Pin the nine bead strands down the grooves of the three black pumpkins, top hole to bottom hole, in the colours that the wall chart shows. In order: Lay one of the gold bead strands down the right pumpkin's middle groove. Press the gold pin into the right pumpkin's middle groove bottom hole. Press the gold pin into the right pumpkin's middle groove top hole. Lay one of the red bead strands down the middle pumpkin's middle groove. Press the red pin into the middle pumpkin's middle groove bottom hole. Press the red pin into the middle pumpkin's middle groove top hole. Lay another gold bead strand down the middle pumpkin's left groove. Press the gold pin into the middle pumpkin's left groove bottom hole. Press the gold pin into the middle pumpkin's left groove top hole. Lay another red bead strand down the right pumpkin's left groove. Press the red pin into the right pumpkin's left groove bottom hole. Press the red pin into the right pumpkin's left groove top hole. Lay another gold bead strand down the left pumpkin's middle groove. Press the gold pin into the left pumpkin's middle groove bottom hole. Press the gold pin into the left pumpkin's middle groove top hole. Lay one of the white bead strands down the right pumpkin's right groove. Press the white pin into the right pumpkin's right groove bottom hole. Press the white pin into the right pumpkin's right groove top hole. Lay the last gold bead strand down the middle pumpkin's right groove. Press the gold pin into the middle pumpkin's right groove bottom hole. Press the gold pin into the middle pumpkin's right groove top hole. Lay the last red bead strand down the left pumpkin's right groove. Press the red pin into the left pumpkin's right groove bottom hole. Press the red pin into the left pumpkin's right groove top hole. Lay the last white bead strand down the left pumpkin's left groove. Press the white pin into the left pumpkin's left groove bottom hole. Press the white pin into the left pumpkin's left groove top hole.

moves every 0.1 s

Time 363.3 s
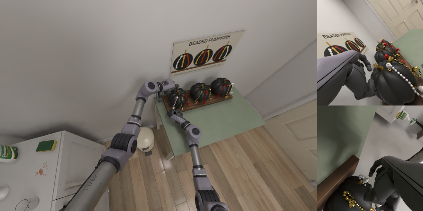C560 R528668341506510599401510505011t516528608i523565610m505544575r489540566l473538559e550654215 L523650368532590529419542459011t515472609i522435610m505457574r489460566l473462559e460619271 E500560

R502497499492513509500 L501515518511502510500
R502497500492513509500 L501509511509502508500
R502498500492513509500 L501504504505501504500
R502499500492513509500 L501501501502500501500
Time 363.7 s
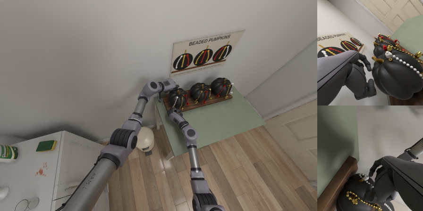C560 R529668341523524594403498525011t516528608i523565610m505544575r489540566l473538559e547654212 L524653372525589538414539466011t515472609i522435610m505457574r489460566l473462559e461614275 E500560

R501499500492513509500 L500500500
R500500500491513509500
R500500500492511508500 L500502500
R500500500494509506500 L500506500
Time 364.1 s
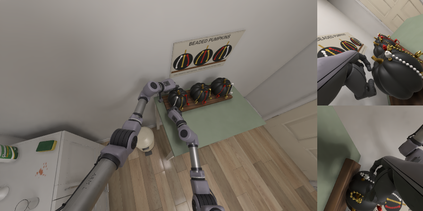C560 R530668340536538585410490542011t516528608i523565610m505544575r489540566l473538559e547654211 L524654372525589539414539466011t515472609i522435610m505457574r489460566l473462559e461614275 E500560

R501502501496505504500 L500508499
R502502503 L499508498
R502502505 L499507498
R502502506500500500500 L499505499
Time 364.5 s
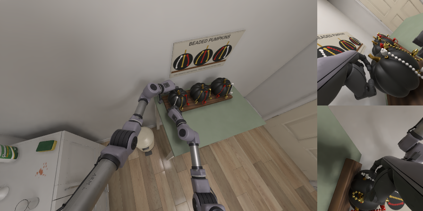C560 R530669342537541583412489545011t516528608i522564608m505544575r489540566l473538559e547654213 L523656372525589539414539466011t515472609i523435609m505457574r489460566l473462559e461615274 E500560

R502503507 L500504499
R503503507
R504503508i500503503 Li500501501
R505503508i500504504
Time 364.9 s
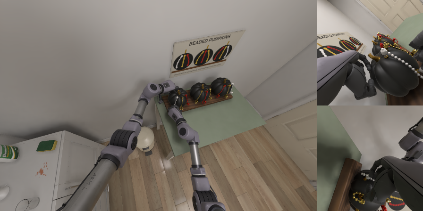C560 R531670343537541583411488545010t516528608i522562607m505544575r489540566l473538559e548653215 L523657372525589539415539466011t515472609i523435609m505457574r489460566l473462559e461615274 E500560

R505503508i500504505 L501503499500500501500
Ri500505505 Li500501501
R503501503i500505506 L501502500
R502499498i501506507 L501500501
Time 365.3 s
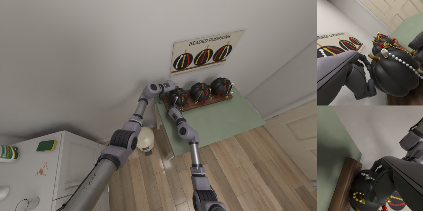C560 R531670343537541583411488545010t516528608i522563608m505544575r489540566l473538559e548653215 L523656372525589539414539466011t515472609i522436609m505457574r489460566l473462559e461615274 E500560

R498496491 L502493500500502501500
R494492483i501505504 L502484497502504503500
R492491480 L502479492504508504500
R493493483i500498497 L501484486505511506500
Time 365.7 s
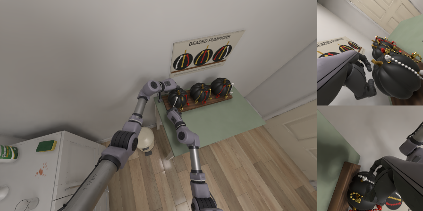C560 R528667336538541583412489545013t516528608i523569613m505544575r489540566l473538559e546654209 L524650369524588541410536475011t515472609i522436610m505457574r489460566l473462559e462616273 E500560

R496495490i500496496 L502487484506513508500
L502490483506514508500
L502493483505514508500
R500500500 L502497483506515508500
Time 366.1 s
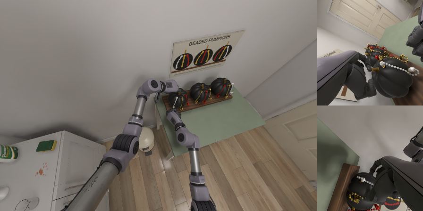C560 R528666335538541583412489545011t516528608i522565610m505544575r489540566l473538559e544654206 L524646362522587544403525498011t515472609i522436610m505457574r489460566l473462559e463620270 E500560

L503500483506514507500i500499500
L503503484505513507500
L502504486504512507500
L501504489504510506500
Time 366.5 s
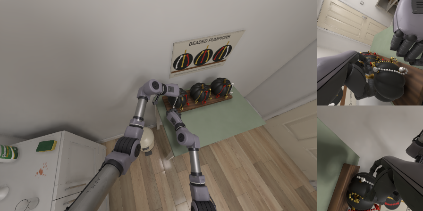C560 R528666335538541583412489545011t516528608i522565610m505544575r489540566l473538559e544654206 L525647356522585548403515518011t515472609i523435610m505457574r489460566l473462559e464622268 E500560

L501504493502506503500
hold
L500500500500501500500
hold
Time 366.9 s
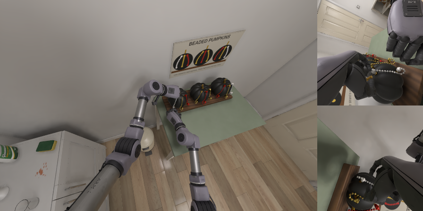C560 R528666335538541583412489545011t516528608i522565610m505544575r489540566l473538559e544654206 L525648355522585548403513522011t515472609i523435610m505457574r489460566l473462559e464622268 E500560

hold
hold
hold
R499500499
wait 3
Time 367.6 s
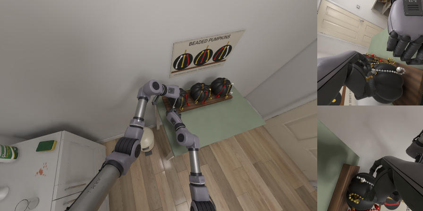C560 R527666334538541583412489545011t516528608i522565610m505544575r489540566l473538559e544654206 L525648355522585548403513522011t515472609i523435610m505457574r489460566l473462559e464622268 E500560

L501504501
L502507502
L502507503500499501500
L502506503
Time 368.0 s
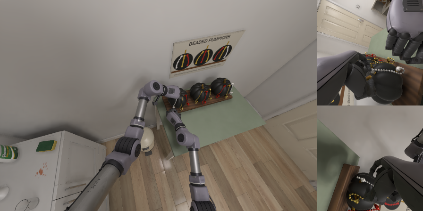C560 R527666334538541583412489545011t516528608i522565610m505544575r489540566l473538559e544654206 L526650355522585548403513522011t515472609i522436609m505457574r489460566l473462559e465622268 E500560

L502506503500500500500i500499501
L502508502
L501509503i500497503
L501509503
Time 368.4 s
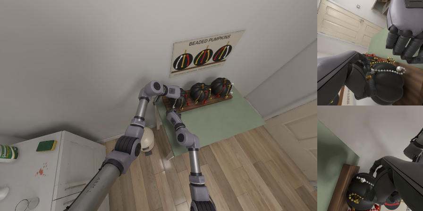C560 R527666334538541583412489545011t516528608i522565610m505544575r489540566l473538559e544654206 L527650356523585548403514522010t515472609i522438606m505457574r489460566l473462559e465621269 E500560

L500509503i500496505
L500507503i500496505
Li500495505
hold
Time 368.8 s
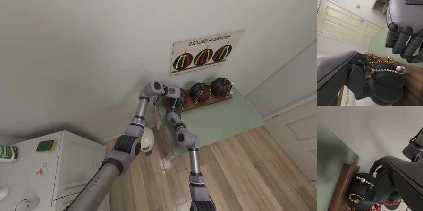C560 R527666334538541583412489545011t516528608i522565610m505544575r489540566l473538559e544654206 L527651356523585548403514522010t515472609i522438607m505457574r489460566l473462559e465620269 E500560

Li500494506
Li500493506
L498503500
L497498497i500493507
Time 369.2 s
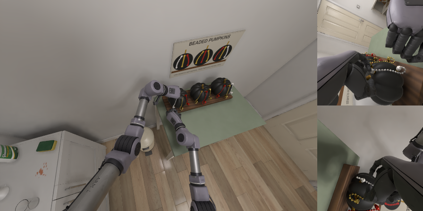C560 R527666334538541583412489545011t516528608i522565610m505544575r489540566l473538559e544654206 L527651356523585548403513522011t515472609i522436609m505457574r489460566l473462559e464621269 E500560

L496493494i500493505
L496488492
L497483493i500499500
L497482495i500504497
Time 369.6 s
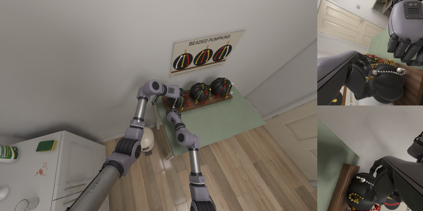C560 R527666334538541583412489545011t516528608i522565610m505544575r489540566l473538559e544654206 L525645353522585548403513522014t515472609i523430614m505457574r489460566l473462559e465623267 E500560

L498485496i499505496
L499490497
L500495499i500502498
L500498500
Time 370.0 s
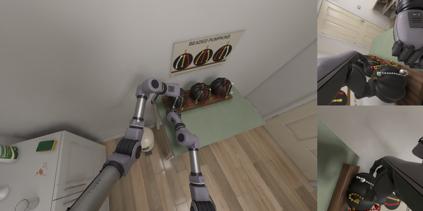C560 R527666334538541583412489545011t516528608i522565610m505544575r489540566l473538559e544654206 L524641352522585548403513522011t515472609i523435610m505457574r489460566l473462559e465623267 E500560

hold
hold
R502500496 L494500494
R504500492 L486500487
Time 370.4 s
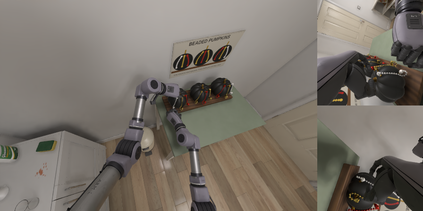C560 R528666333538541583412489545011t516528608i522565610m505544575r489540566l473538559e544654205 L522640351522585548403513522011t515472609i523435609m505457574r489460566l473462559e465624266 E500560

R506501485 L477501476
R508501481 L470501469499501499500
R510501478 L468501463
R510500478 L470501461
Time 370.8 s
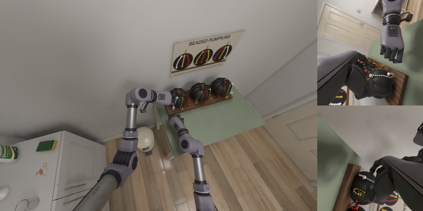C560 R532666325537541583412489545011t516528608i522565610m505544575r489540566l473538559e547654198 L510640336523585548404514522011t515472609i523435609m505457574r489460566l473462559e460635256 E500560

R510500478 L472501458
R509500479 L474501457
R509500480 L475501457500499501500
R508500481 L477501460
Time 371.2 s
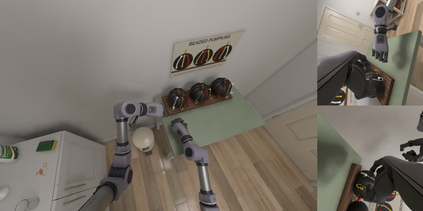C560 R535666315537541583411489545011t516528608i522565610m505544575r489540566l473538559e552653188 L498641318522584549403513521011t515472609i522435609m505457574r489460566l473462559e453645242 E500560

R506500485 L483500468
R504500490 L489500479
L494500490
hold
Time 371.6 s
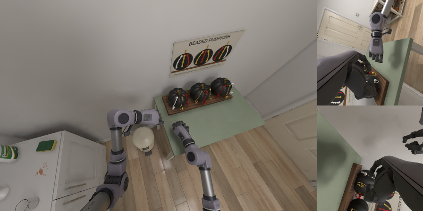C560 R537666312538541583412489545011t516528608i522565610m505544575r489540566l473538559e555652184 L494641310522585548403513522011t515472609i523435609m505457574r489460566l473462559e448649235 E500560

R500500500
L500500500
hold
hold
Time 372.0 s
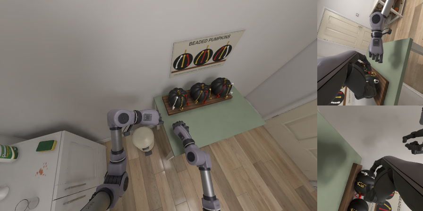C560 R537666312538541583412489545011t516528608i522565610m505544575r489540566l473538559e555652183 L494641310522585548403513522011t515472609i523435609m505457574r489460566l473462559e448649235 E500560

hold
hold
hold
hold
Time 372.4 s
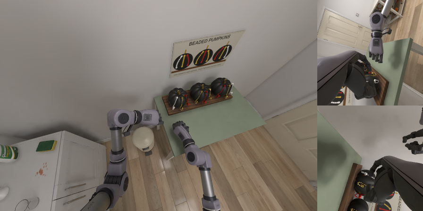C560 R537666312538541583412489545011t516528608i522565610m505544575r489540566l473538559e555652183 L494641310522585548403513522011t515472609i523435609m505457574r489460566l473462559e448649235 E500560

hold
hold
hold
hold
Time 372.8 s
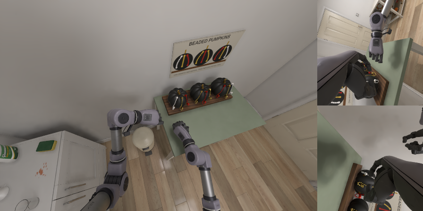C560 R537666312538541583412489545011t516528608i522565610m505544575r489540566l473538559e555652183 L494641310522585548403513522011t515472609i523435609m505457574r489460566l473462559e448649235 E500560

done
